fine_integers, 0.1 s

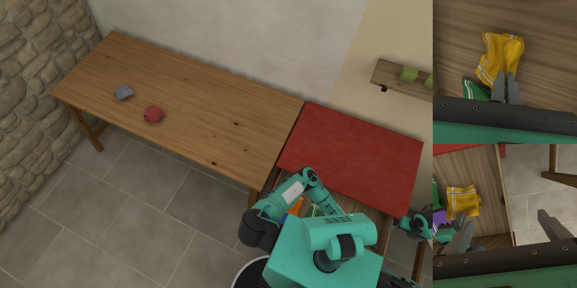R 453 -345 914, -1 0 -100, 1 -100 0, 108. L 397 -173 719, 37 0 -93, -93 -1 -37, 3. Base. Camera -273 174 2385, 44 27 -85, 47 -88 -4
45276,-34498,91407,-31412,-96,103,10795,39713,-17315,71854,-20234,20099,-3906,324,0,0,0

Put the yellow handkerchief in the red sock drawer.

45296,-34484,91432,-31406,-96,99,10795,39155,-17299,72701,-19493,19374,-4990,0,2,-7,-5
